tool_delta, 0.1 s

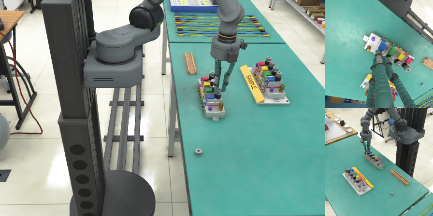R 236 655 1057, -1 100 0, -96 0 26, 21. Base. Camera 759, 2 58 81, 100 -3 0

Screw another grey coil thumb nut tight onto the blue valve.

R499501501500500551495 B500500500
